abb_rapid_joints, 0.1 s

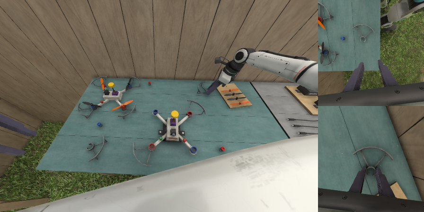R joints 75 62 -89 69 97 -66 -42, 544 -444 19, 17 17 -97, 72 -70 0, 32. L joints 88 81 -71 126 100 -104 -52, 331 350 200, 0 0 -100, -99 14 0, 45. Torso joints 354. Base. Camera 142 -17 514, 58 -14 -80, -23 -97 0
T_ROB_R: MoveAbsJ [75.5,62.2,-88.5,69.4,97.0,-66.0,-41.6], vmax, fine, tool0;
T_ROB_R: g_MoveTo 31.6;
T_ROB_L: MoveAbsJ [87.9,81.3,-70.9,126.2,100.1,-104.1,-52.0], vmax, fine, tool0;
T_ROB_L: g_MoveTo 44.6;
Set_torso [354.4];
Set_base [0.0,0.0,0.0];

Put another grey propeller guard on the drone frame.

T_ROB_R: MoveAbsJ [77.8,63.1,-87.2,70.5,97.3,-70.1,-44.5], vmax, fine, tool0;
T_ROB_R: g_MoveTo 20.6;
Set_base [-0.1,0.0,0.0];
